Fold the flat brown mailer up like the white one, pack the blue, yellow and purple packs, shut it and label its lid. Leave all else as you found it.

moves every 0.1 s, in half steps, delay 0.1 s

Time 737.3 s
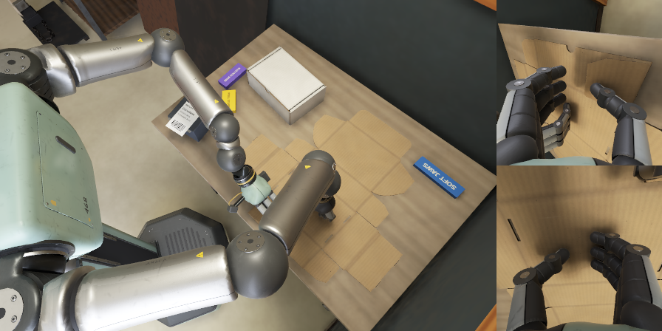C566 R525739316500600500432500573030t500477644i523524645m500524646r477524646e488627264 L492734310542579455446562557034t500525644i523473646m500474647r477473647e425659407

L490474510t500505501
L479460522t500504501
L466458536
L456472546
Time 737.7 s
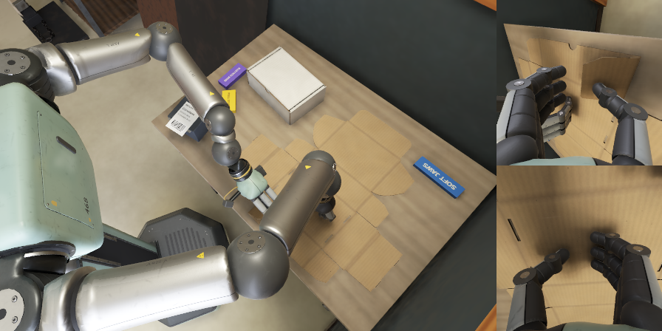C566 R525739316500600500432500573030t500477644i523524645m500524646r477524646e488627264 L487727315542579455446562557038t500529645i523473646m500474647r477473647e421656414

L453488550t500500501e457482548
L458498557504500503500t500499500
L470496565509500508500
L497496573510500510500
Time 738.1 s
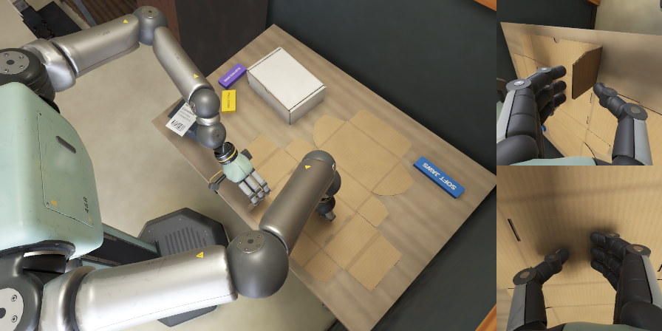C566 R525739316500600500432500573030t500477644i523524645m500524646r477524646e488627263 L479725328540581457445559559038t500529645i523473646m500474647r477473647e413651423

L533502578509500508500
L557508579509500508500
L563510578507500507500e515476497
L564508576507500507500
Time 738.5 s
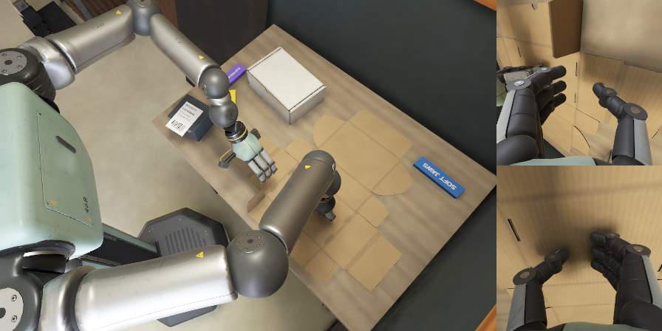C566 R525739316500600500432500573030t500477644i523524645m500524646r477524646e488627263 L488726346535585462441552562038t500529645i523473646m500474647r477473647e412646425

L563508578507500506500
L562508576507500506500
L562508576507498506500
L557514569507498506500
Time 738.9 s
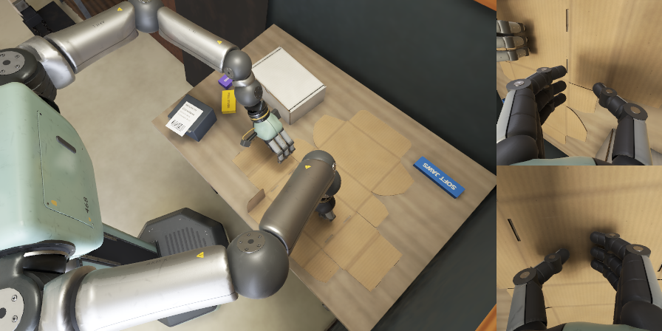C566 R525739316500600500432500573030t500477644i523524645m500524645r477524646e488627263 L503728363531589466439546564038t500529645i523473646m500474647r477473647e417643423

L546526552507500506500
L534534532
L518536510
L507528495
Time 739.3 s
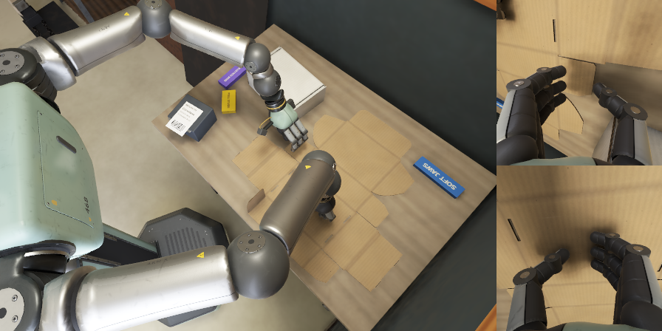C566 R525739316500600500432500573030t500477644i523524645m500524646r477524646e488627263 L510735371529590469438543566038t500529645i523473646m500474647r477473647e422645418

L506512489e513502486
L509502488
L509502486
L509502488
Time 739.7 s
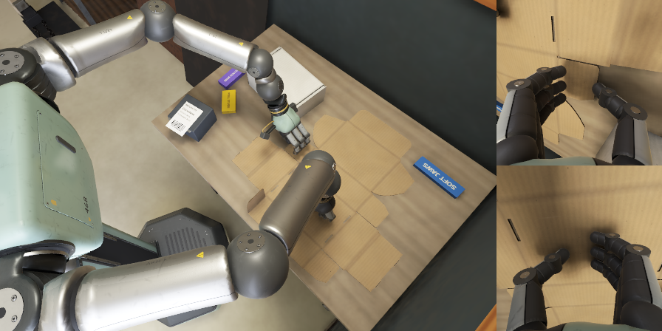C566 R525739316500600500432500573030t500477644i523524645m500524646r477524646e488627263 L512737369529591469438543566037t500528645i523473646m500474647r477473647e424645415

L508500489
L508500489t500499500
L506498491
L506490491
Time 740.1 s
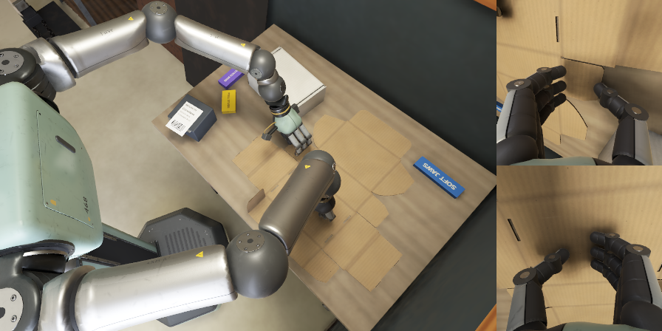C566 R525739316500600500432500573030t500477644i523524645m500524645r477524646e488627264 L513736369529591470438542566040t500531645i523473646m500474647r477473647e426645414

L506478491t500496499
L508466489t500495499
L511458486t500493499
L514456480t500492499
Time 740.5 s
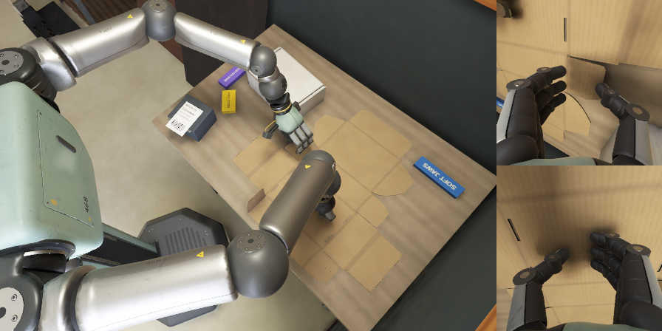C566 R525739316500600500432500573030t500476644i523524645m500524645r477524646e488627263 L514730368529591469438542566042t500533646i523473646m500474647r477473647e426642415

L517460477t500491499
L522464474
L525470468t500490498
L512478480496500497500t500490498
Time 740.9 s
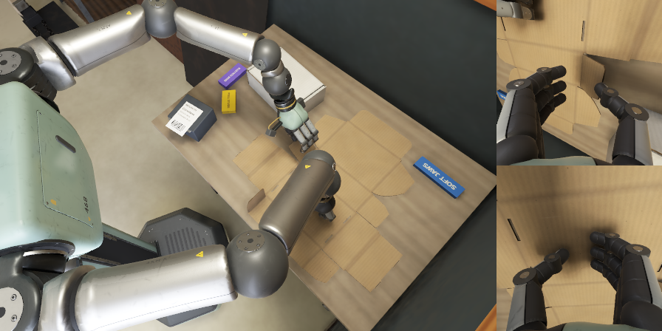C566 R525739316501600500432500573030t500476644i523523645m500523645r477524646e488627264 L517722364529591470438542566039t500530645i523473646m500474647r477473647e429638412

L489486506493500493500t500491498
L466504534490500490500t500497500
L456524546486500487500t500503501e435524560
L461550541484500487500t500505501
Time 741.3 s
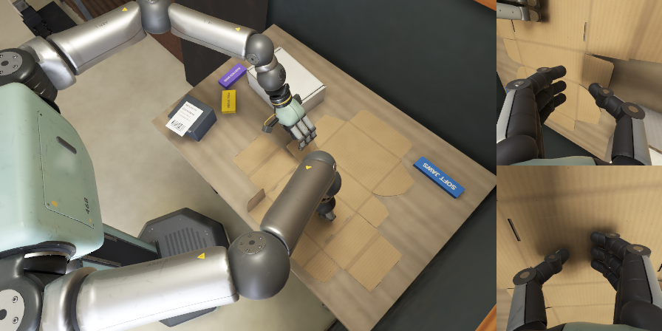C566 R525739316500600500432500573030t500477644i523524645m500524646r477524646e488627263 L512723369535587464441550563032t500523644i523473646m500474647r477473647e419641421

L477566522484500487500t500505501
L498558500488500489500
L519532479491500492500
L529504467495500495500
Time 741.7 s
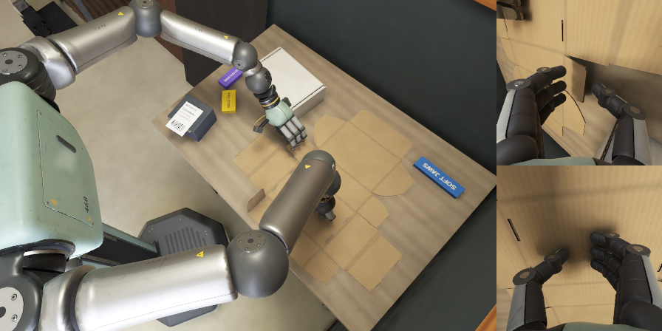C566 R525739316500600500432500573030t500476644i523523645m500524645r477524646e488627263 L511734370541580456445561558036t500528645i523473646m500474647r477473647e414650423

L527484469
L524470472
L524462474
L527464469
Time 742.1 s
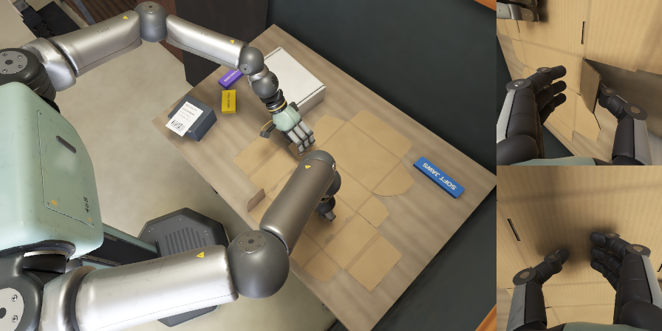C566 R525739316500600500432500573030t500476644i523523645m500524645r477524646e488627263 L517729364542579455446562557038t500529645i523473646m500474647r477473647e418648420

L532472466
L537482461
L537492459t500498499e539492461
L535504460
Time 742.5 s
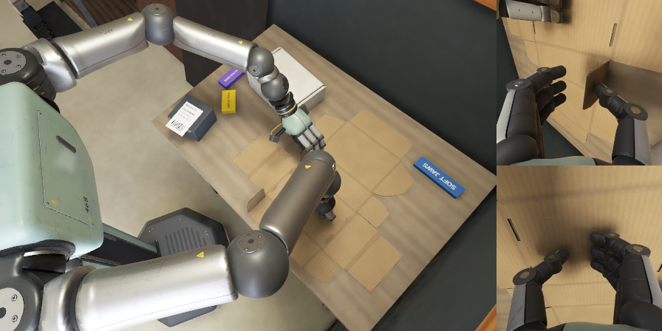C566 R525739316500600500432500573030t500476644i523523645m500524645r477524646e488627263 L524725356542579455446562557038t500530645i523473646m500474647r477473647e425647414

L532516464
L529524469
L524530474
L516532481
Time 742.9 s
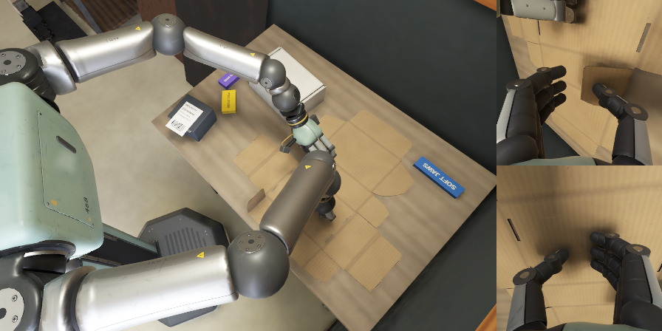C566 R525739316500600500432500573030t500476644i523523645m500524645r477524646e488627263 L531730349542579455446561557037t500528644i523473646m500474647r477473647e432649405

L509528488t500499500
L506518493
hold
L500504500
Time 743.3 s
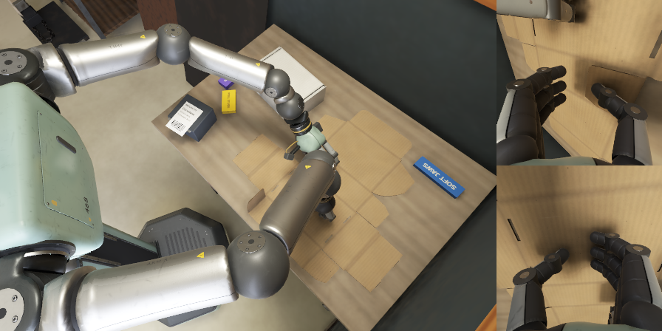C566 R525739316501600500432500573030t500476644i523523645m500524645r477524646e488627263 L532734348542579455446561557035t500527644i523473646m500474647r477473647e433651401

Lt500501501
Lt500502501
L498492502
L492474509t500503501
L481460521t500503501
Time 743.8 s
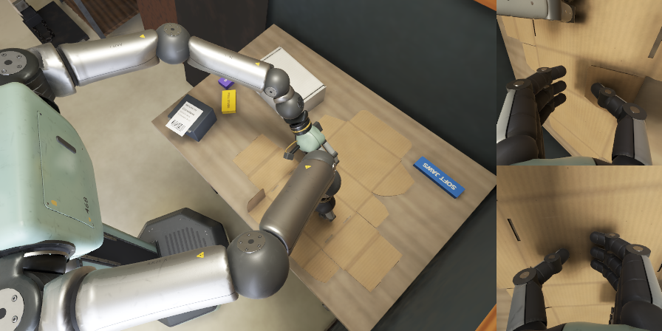C566 R525739316500600500432500573030t500476644i523524645m500524646r477524646e488627264 L532732348542579455446561557035t500527645i523473646m500474647r477473647e433651402

L466460534t500503501
L459468542
L459486541t500501500
L469500530507500507500t500499500e488486518
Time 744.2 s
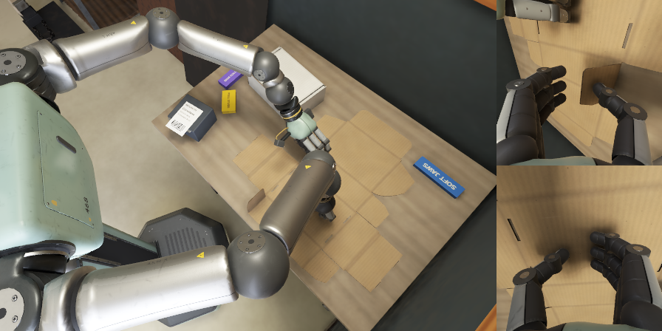C566 R525739316500600500432500573030t500476644i523524645m500524645r477524646e488627263 L523725357543579455446562557038t500529645i523473646m500474647r477473647e424647414

L489506516518500520500e532466474
L505506507531500529500
L510508502536500534500
L507508504536500534500
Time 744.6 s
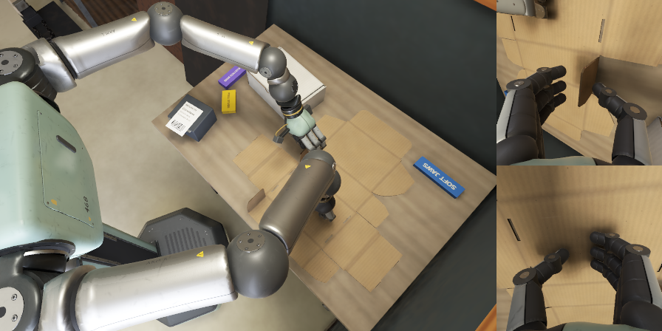C566 R525739316500600500432500573030t500476644i523523645m500524645r477524646e488627263 L522727360526592472436538567037t500528645i523473646m500474647r477473647e435639403

L505508505534500534500
L504508503531498529500e562480339
L502506500524498521500e543496343
L504496501516500511500
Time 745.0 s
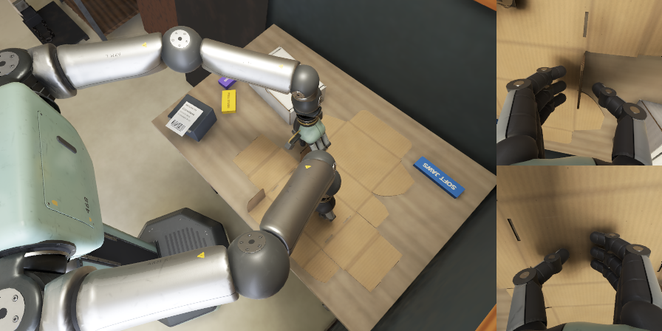C566 R525739316500600500432500573030t500476644i523524645m500524646r477524646e488627263 L523730362506600493431509572037t500528645i523473646m500474647r477473647e448635373

hold
L496498501
hold
L496500501
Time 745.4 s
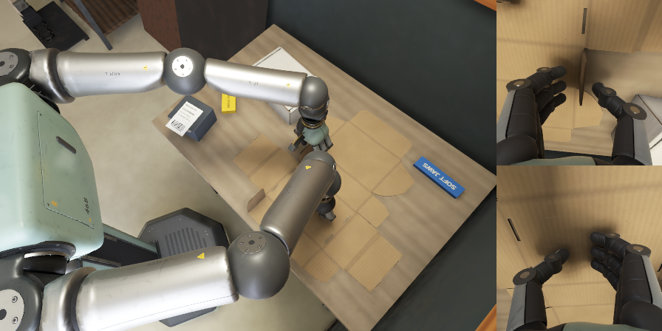C566 R525739316500600500432500573030t500477644i523524645m500524646r477524646e488627264 L524729362504600496431506572037t500528645i523473646m500474647r477473647e449636366

hold
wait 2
Lt500497499i500501500m500502500r500502500
Lt500494499i500505500m500505500r500505500
Lt500494500
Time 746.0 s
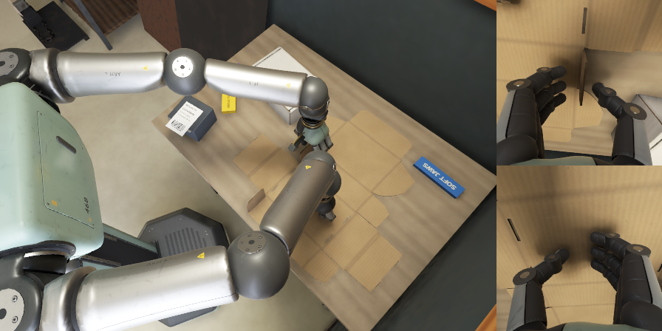C566 R525739316500600500432500573030t500477644i523524645m500524646r477524646e488627263 L524729362504600496431506572035t500527645i523474646m500474647r477474647e449636365

Lt500495500m500505500r500505500
Lt500495500i500505500m500505500r500505500
Lt500495500m500505500r500505500
Lt500495500i500504500m500505500r500505500
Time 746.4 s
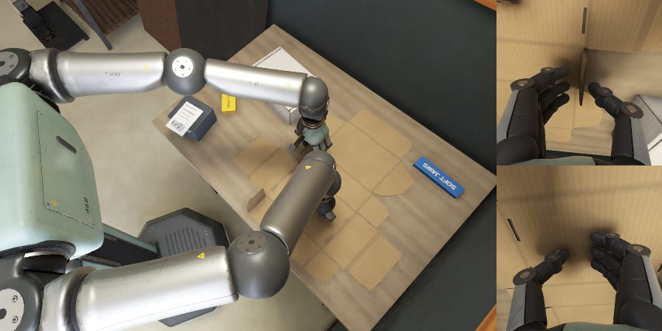C566 R525739316500600500432500573030t500477644i523524645m500524646r477524646e488627263 L524729362504600496431506572023t500521645i523479646m500480647r477480647e449636365

Lt500495500i500505500m500505500r500505500
Lt500495500m500505500r500505500
Lt500495500i500505500m500505500r500505500
Lt500495500i500505500m500505500r500505500
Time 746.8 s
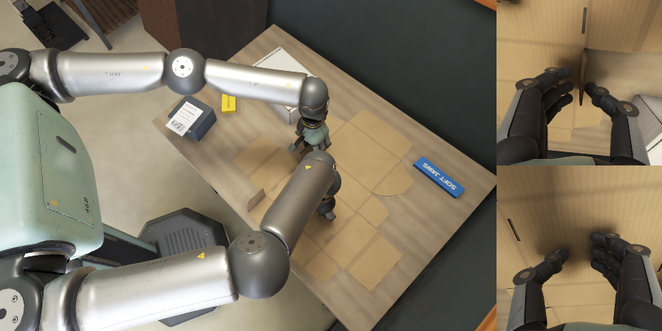C566 R525739316500600500432500573030t500477644i523524645m500524646r477524646e488627263 L524729362504600496431506572013t500516645i523484646m500486647r477486647e449636365

Lt500495500i500505500m500505500r500505500
Lt500495500i500505500m500505500r500505500
Lt500495500i500505500m500505500r500505500
Lt500495500i500505500m500505500r500505500
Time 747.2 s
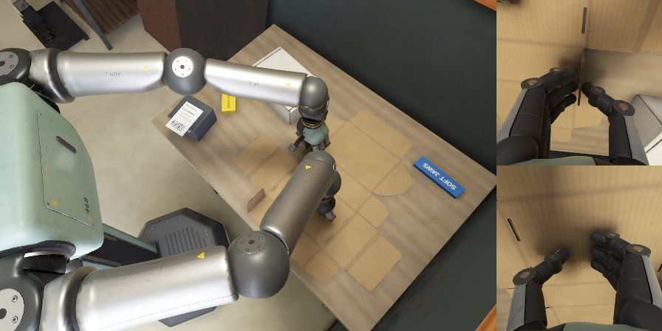C566 R525739316500600500432500573030t500477644i523524645m500524646r477524646e488627263 L524729362504600496431506572002t500511645i523490647m500491647r477491647e449636365

Lt500500499i500505500m500501500r500502500
Lt500498499i500501500m500502499r500502499
Lt500493497i500501499m500504498r500503498
Lt500489495i500503498m500505498r500505498
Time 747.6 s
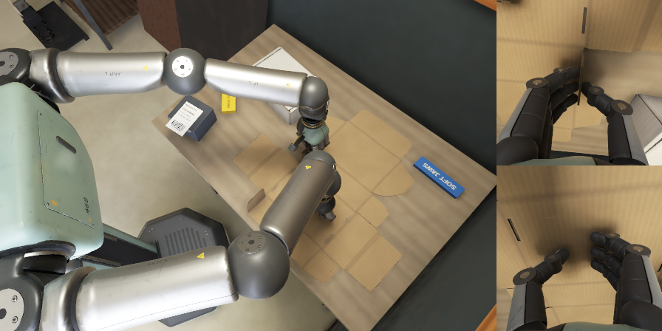C566 R525739316500600500432500573030t500477644i523524645m500524646r477524646e488627263 L524729362504600496431506572001t500511645i523493647m500493647r477493647e449636365

Lt500488495i500504498m500505498r500505498
R495514495 Lm500506498r500506498
R495498495
R495478495
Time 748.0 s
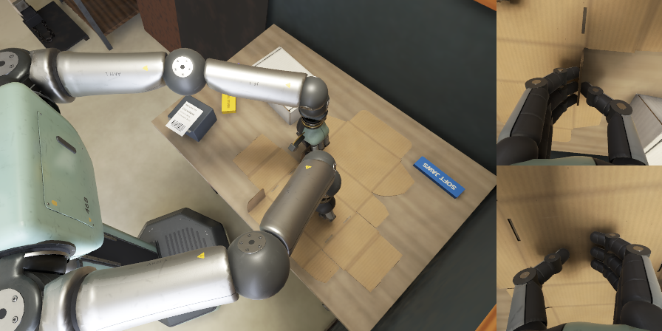C566 R525739316500600500432500573030t500476644i523524646m500524646r477524646e488626263 L524729362504600496431506572000t500509645i523493646m500493647r477493647e449636365

R491456494500502500500 L493498503m500506497
R481446492504504503500t500498500i500501500m500501500r500501500 L489498504500502500500
R467458483505508503500 L487498505500506500500
R475480485504506503500 L489498504500506500500
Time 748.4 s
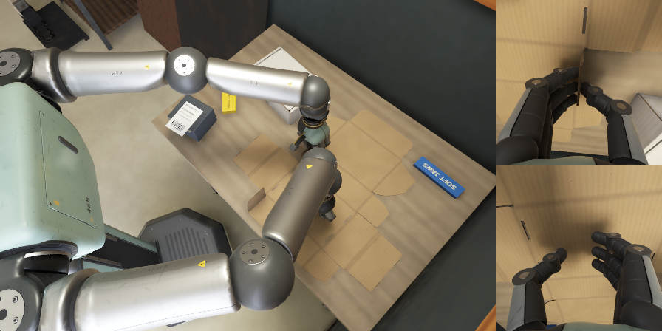C566 R523731314499600502434498575036t500473645i523526646m500526646r477526646e489620255 L524729362504600496432505573000t500509645i523493646m500493647r477493647e449635367

R489494494502502502500
hold
R498500502
R494496499 L489498502
